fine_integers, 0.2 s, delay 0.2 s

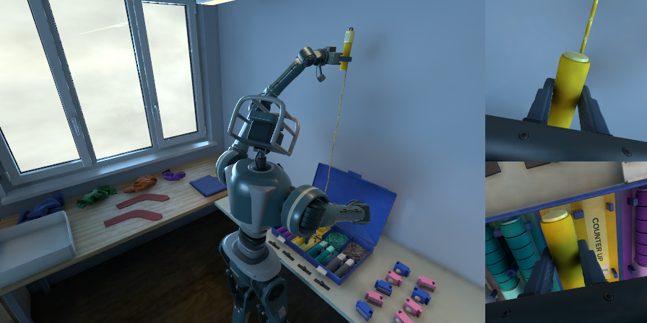R 356 -8 62, 1 0 -100, 0 100 0, 30. L 542 23 990, 96 -25 -7, 25 97 0, 30. Base. Camera -546 -633 1064, 55 71 -44, 79 -61 -1
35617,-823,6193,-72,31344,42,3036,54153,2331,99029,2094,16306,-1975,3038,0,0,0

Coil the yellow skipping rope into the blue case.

35782,-743,3166,-92,31288,122,0,53411,2533,94478,2251,17107,-1986,25,6,13,0
